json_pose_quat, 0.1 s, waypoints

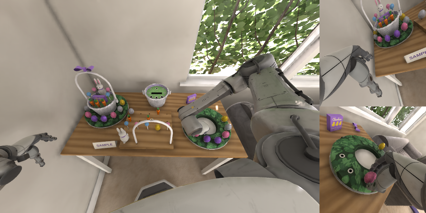R 377 -353 79, 2 -2 -100, 18 -98 3, 35, tips 14 24 134, 26 76 135, 7 75 135, -11 46 64. L 465 441 185, 0 0 -100, -100 0 0, 104, tips 9 10 133, 25 -112 135, 6 -113 135, -11 -113 131. Base. Head -17 49. Camera 129 -22 722, 63 -19 -75, -29 -96 0
{"right": {"position": [0.377, -0.353, 0.079], "rotation": [0.013, 0.996, 0.089, 0.011], "gripper": 0.035, "thumb": [0.014, 0.024, 0.134], "index": [0.026, 0.076, 0.135], "middle": [0.007, 0.075, 0.135], "ring": [-0.011, 0.046, 0.064]}, "left": {"position": [0.465, 0.441, 0.185], "rotation": [0.002, -0.708, 0.707, 0.000], "gripper": 0.104, "thumb": [0.009, 0.010, 0.133], "index": [0.025, -0.112, 0.135], "middle": [0.006, -0.113, 0.135], "ring": [-0.011, -0.113, 0.131]}, "base": [0.000, 0.000, 0.000], "head": [-0.298, 0.851]}

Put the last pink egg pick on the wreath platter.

{"right": {"position": [0.376, -0.352, 0.099], "gripper": 0.045, "thumb": [0.013, 0.018, 0.134], "index": [0.026, 0.082, 0.135], "middle": [0.007, 0.082, 0.135], "ring": [-0.011, 0.045, 0.066]}, "left": {"position": [0.464, 0.441, 0.185], "rotation": [0.000, -0.707, 0.707, 0.000]}, "base": [0.000, 0.000, 0.001], "head": [-0.296, 0.851]}
